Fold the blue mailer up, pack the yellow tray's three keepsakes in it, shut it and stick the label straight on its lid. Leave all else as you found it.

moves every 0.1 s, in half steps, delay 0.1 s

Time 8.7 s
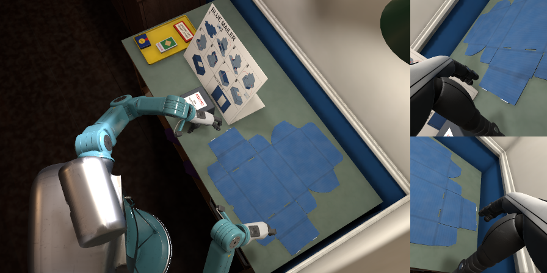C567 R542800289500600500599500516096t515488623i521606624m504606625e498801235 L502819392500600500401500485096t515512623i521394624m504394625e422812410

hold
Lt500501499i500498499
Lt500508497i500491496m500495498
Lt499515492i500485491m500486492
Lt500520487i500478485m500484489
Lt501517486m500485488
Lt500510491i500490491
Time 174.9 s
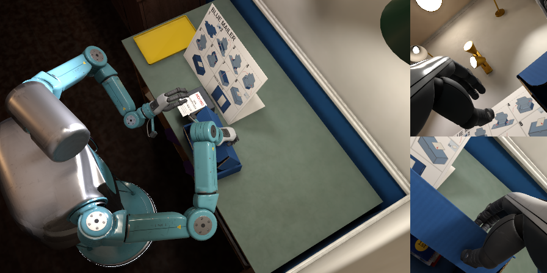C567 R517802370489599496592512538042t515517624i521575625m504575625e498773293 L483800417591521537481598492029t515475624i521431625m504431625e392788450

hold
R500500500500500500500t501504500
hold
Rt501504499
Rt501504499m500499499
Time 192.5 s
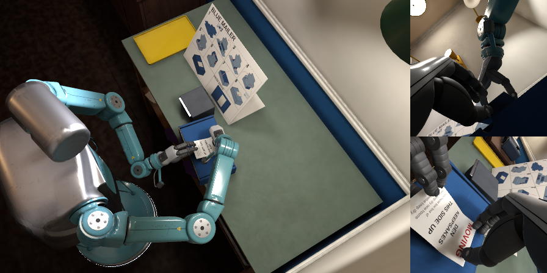C567 R515826382511599505473498596036t514521624i521571625m504572625e497778289 L491822371589528537474596490017t515470624i522439626m504439625e408810412

R485512493t501500500 L500502500t500499500
R475512490t502500500i501502499
R474512488t504500501i501502500
hold
Rt505500501
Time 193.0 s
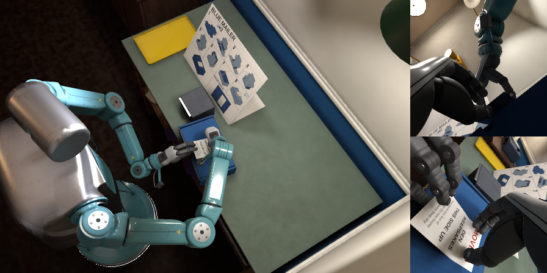C567 R511826380512599505473498596036t512522624i522573625m504572625e497778286 L490822371589528537474596490016t515470625i522439626m504439625e408810412

Rt506500500
Rt506499500i499500500
Rt506499500i499499500
Lt500499499
Rt506499500 L500500500
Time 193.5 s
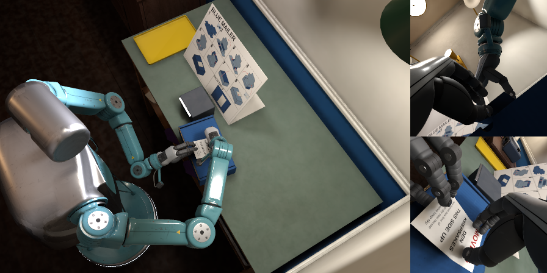C567 R511826380512599505473498596036t514521624i521573625m504572625e497778286 L490822371589528537474596490016t515470625i522439626m504439625e408810412

Rt505500501
Rt502502500i500499500 L498498501
Rt501507500i500496500m500498500
Rt501511498i500493499m500496499
R497512499t501509498i500494499m500497499
R488512496t501505499i500498499m500499500 L503502501t500499500
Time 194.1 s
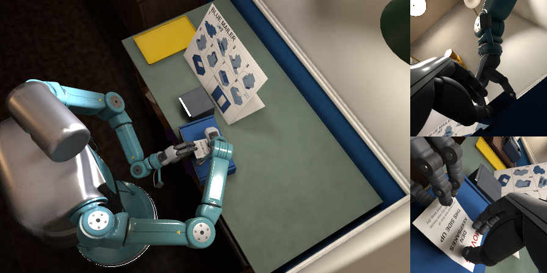C567 R511826380511599505473498596028t515526624i521569625m504570624e497778286 L490822371589527537475596490016t515469624i522439626m504439625e407810412

R477512491t500499500i500501500m500501500 L508500503
R473510487t500496501m500502501 L510494503
R473510487t501495501i500503501 L510490505
R477512491t501495501 L510488505
R485512493i501503501m500501500 L510488505
